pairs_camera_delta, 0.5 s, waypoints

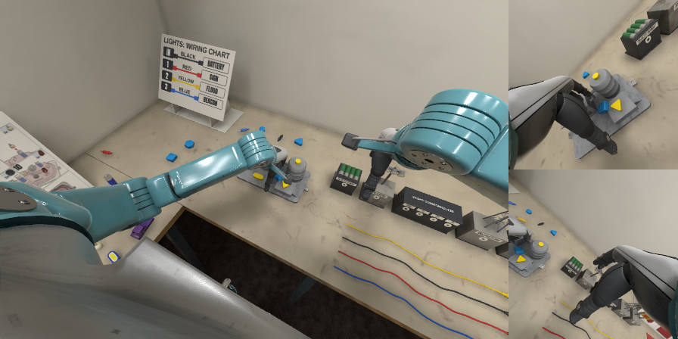R 241 6 439, 0 62 78, 48 -69 55, 96, tips 15 -12 123, 21 106 124, 4 106 125. L 66 15 672, 0 62 78, -48 69 -55, 72, tips 15 12 123, 15 -106 124, 6 -43 75. Base. Head 29 52. Camera 610, 0 -62 -78

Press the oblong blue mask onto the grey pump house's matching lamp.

L: position x=+1 y=+8 z=+9 thumb thumb_x=+0 thumb_y=+0 thumb_z=+0 index index_x=+0 index_y=+0 index_z=+0 middle middle_x=+0 middle_y=+0 middle_z=+0 | base forward=+0 left=+0 turn_left=+0.0
